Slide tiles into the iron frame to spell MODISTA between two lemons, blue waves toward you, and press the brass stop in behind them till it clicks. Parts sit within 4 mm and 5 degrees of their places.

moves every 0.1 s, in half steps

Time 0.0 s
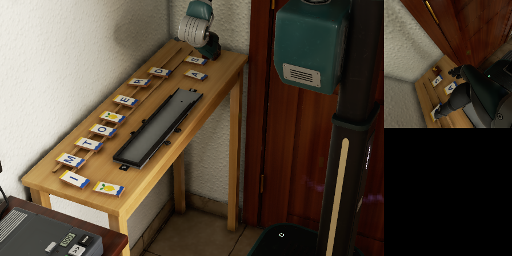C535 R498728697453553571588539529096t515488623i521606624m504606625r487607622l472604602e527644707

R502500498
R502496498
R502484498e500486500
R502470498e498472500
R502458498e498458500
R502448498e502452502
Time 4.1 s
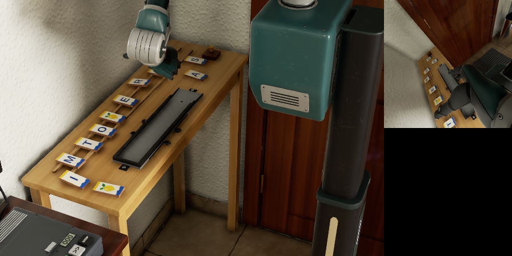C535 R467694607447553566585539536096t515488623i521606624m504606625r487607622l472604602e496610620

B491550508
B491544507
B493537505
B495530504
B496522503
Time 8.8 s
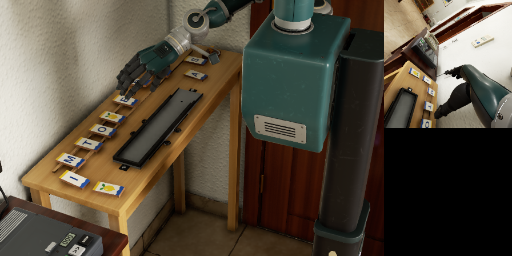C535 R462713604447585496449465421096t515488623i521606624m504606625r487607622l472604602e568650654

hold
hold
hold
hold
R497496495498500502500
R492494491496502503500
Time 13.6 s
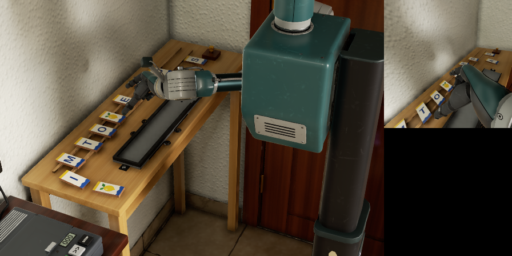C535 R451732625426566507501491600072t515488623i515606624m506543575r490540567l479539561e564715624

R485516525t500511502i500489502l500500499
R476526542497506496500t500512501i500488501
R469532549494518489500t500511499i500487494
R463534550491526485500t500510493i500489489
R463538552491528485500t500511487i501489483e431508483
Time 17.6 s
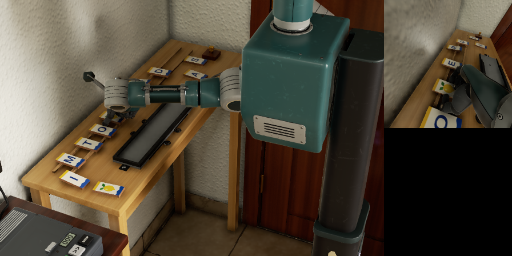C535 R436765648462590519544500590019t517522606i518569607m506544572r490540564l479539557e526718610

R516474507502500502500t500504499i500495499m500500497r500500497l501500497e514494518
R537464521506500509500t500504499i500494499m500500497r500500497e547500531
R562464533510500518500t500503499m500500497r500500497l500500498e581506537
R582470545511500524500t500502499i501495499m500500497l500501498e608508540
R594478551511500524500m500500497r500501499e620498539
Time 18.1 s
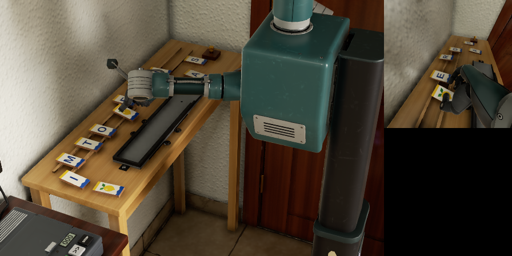C535 R447757655452584524545500590015t517524606i518565607m506544568r491540560l479539554e542718618

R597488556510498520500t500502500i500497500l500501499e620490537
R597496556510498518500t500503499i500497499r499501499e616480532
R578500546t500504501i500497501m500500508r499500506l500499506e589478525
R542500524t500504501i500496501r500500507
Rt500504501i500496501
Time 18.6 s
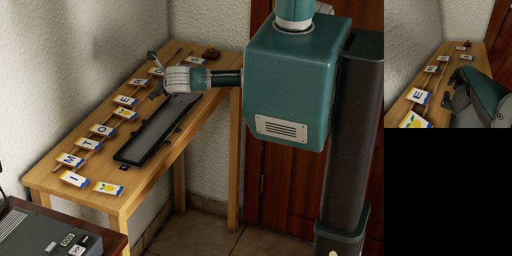C535 R467755668442576528543500590008t517529606i518561608m506543572r490540564l479539558e566714625

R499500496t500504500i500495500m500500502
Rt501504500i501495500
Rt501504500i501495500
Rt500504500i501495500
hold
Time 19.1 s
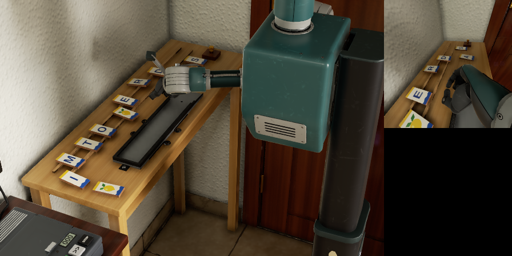C535 R467756667442576528544500590000t518535607i519553608m506543574r490541566l479539559e566715625

R499498496t500500499i499505500
R487494486500502498500t500494500i498512499
R473488475497506495500t500488500i498517499
R453490460498510498500t499485502i498517500
R440496447503514504500t498488501i498513500
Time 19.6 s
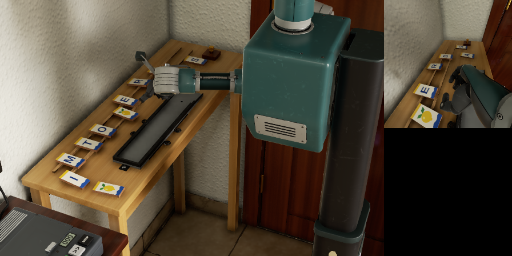C535 R462754664444578529547500588017t517525607i517570607m506543574r490541566l479539559e559717622

R438504443502514502500t498492500e421522461
R443508450497512495500t499497499e420512467
R457508466491508485500t500499499
R470508473487506478500
R483502485491504484500
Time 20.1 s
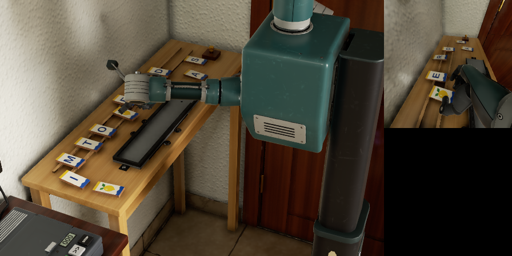C535 R449757652455584530556499583027t516518607i516577607m506543574r490541566l479539559e540720614

hold
hold
R502498498
hold
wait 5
R501500496
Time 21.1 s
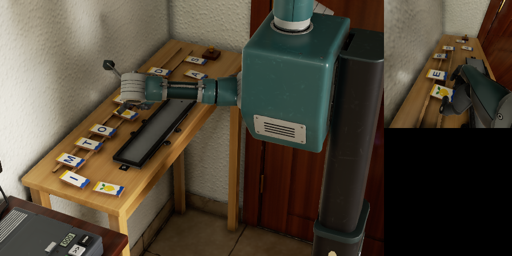C535 R448757652456585530556500583027t516518606i516577607m506543574r490541566l479539559e538720613

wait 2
R500498498
hold
R498502498497498496500
R491514504494498491500
R485524507491498487500
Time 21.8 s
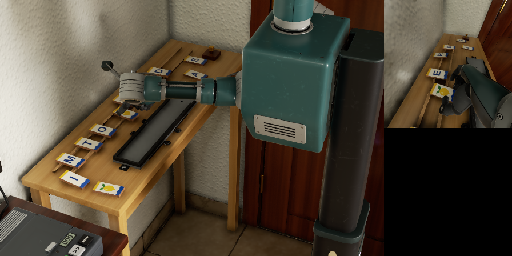C535 R447758652459587528555500583027t516518606i516577607m506543574r490541566l479539559e536719613

R487530505491500487500
R494526501494500491500
R500518498
R502510498
hold
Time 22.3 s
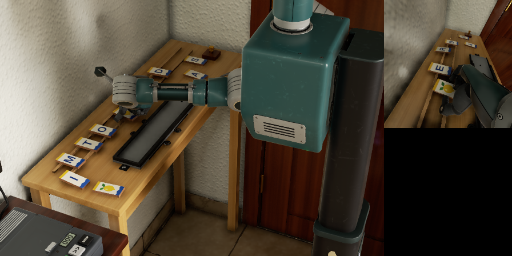C535 R445764653464590523555500584027t516518606i516577607m506543574r490541566l479539559e531719612

hold
hold
Rt501504500i501496500
Rt501505500i501495500
Ri501495500
Ri500495500
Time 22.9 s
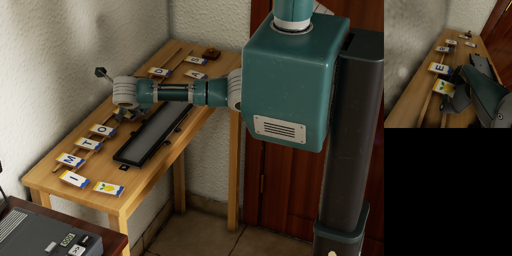C535 R446765653464590523555500584021t517522607i517572607m506543574r490541566l479539559e531719612

Rt500501500i500495500
Rt500501500i500495500
Rt499499499i500498499
Rt500502499i501497499m500500498r500500498l500500498
R502496498t500503499m500500497r500500497
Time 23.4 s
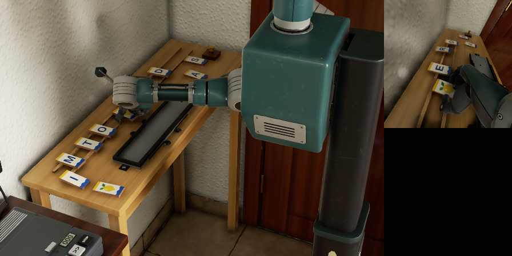C535 R446765653464590524555500584020t517521606i517568608m506543574r490541566l479539559e532719612

R506486501t501505499i501495499m500500497l501500497
R516474507503500504500m500500497r500500497
R534466518507498513500t500503499i500495499m500500497r500500497l501501498e550500527
R553468528512496520500m500500497r500500497l500500498e580502535
R571474539514494522500m500500497l500501498
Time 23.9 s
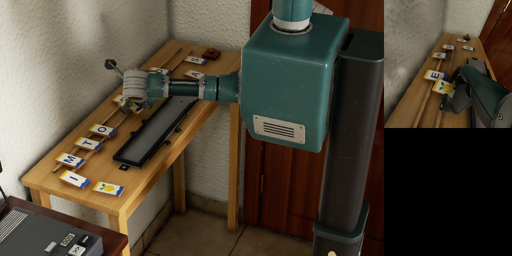C535 R451759657457586527554500584019t517523607i517569609m506543568r490540561l479540555e541719616

R582482545514492522500m500501498r499501498
R587490550512492520500
R588496552509494516500e611472533
R584498553506494509500
R584500553500494500500
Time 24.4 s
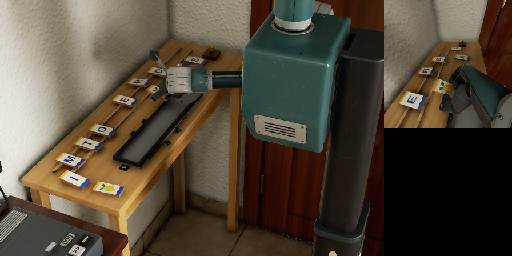C535 R473756670443576532548500588019t517523607i517569609m506544566r490541559l479540554e570714625

R584500553494492491500
R580502551493492483500e561442539
R571508547490494480500e540444537
R557512540489496478500e522454530
R540510529489498476500
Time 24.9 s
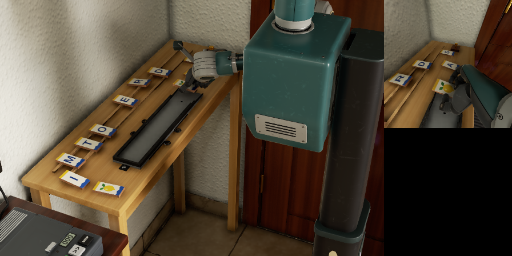C535 R492758683452585522543500590019t517523607i517569609m506544566r490541559l479540554e583701633

R526504517489500478500
R514502507
hold
hold
hold
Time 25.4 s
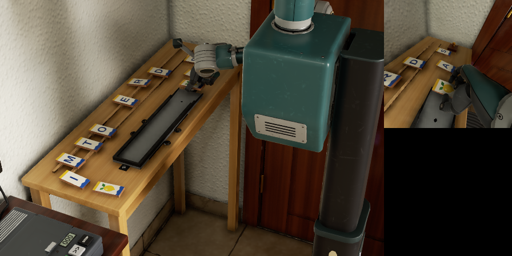C535 R496760686461590518543500590019t517523607i517569609m506544566r490541559l479540554e583699635

hold
R493514495
R488526492
R487524486
R491512484
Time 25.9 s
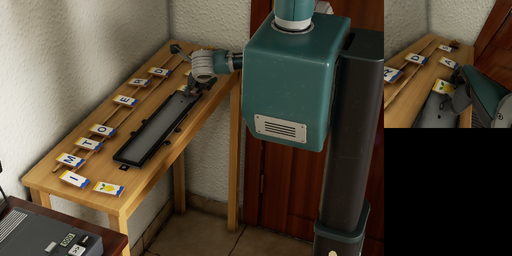C535 R493764684461590518543501590019t517523607i517569609m506544566r490541559l479540554e580702633

R491504473
R487502468500498500500
R491504475t499503499i501494497
Rr500501499l500500499
Rt499504498i501493497m500500498r500501498l500501498
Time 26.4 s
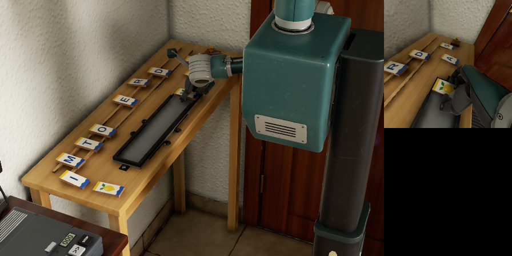C535 R491764680461590518543500590019t517523607i517569608m506544566r490542558l478541553e579704632

Rt499505498r500501498
R502498498i501492497m500500498r500501498
Rm500501498l500500499
Rt500506498
hold
Rt500505498i501493498
Rt500502499i501497499
Rt500499500i500501500
hold
Rt499498500i499502500
Rt499497500i499503500
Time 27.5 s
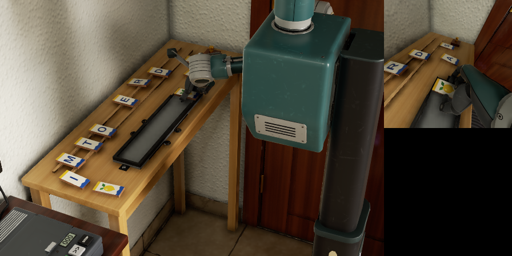C535 R492764680461590518543501591021t517521607i517570608m506545563r490543557l478541551e579704632

Rt499496500i499504500m500500501r500500501l500500501
R500498498t500498500i500504500m500499505r500498504l501498503
Rt500500499i500502500m500500506r500499503l501498505
R497498495491500498500m500500506r500497504l500499503
R494498491478500494500m500499505r500498504l500500502
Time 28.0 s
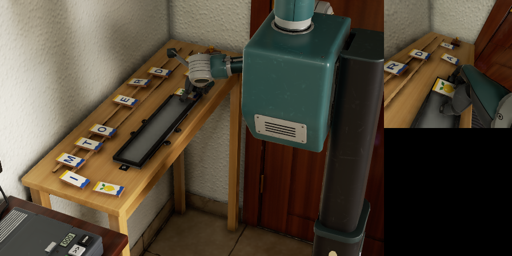C535 R491764680461591517543501591026t516518607i517574608m506545568r490541560l479539555e579704632

R489494484470498494500m500499504l500500502
R485494474468498492500m500499503r500500502
R480494463476498494500r500500502l501500502
R479496455
R480498451r500501501l500500502
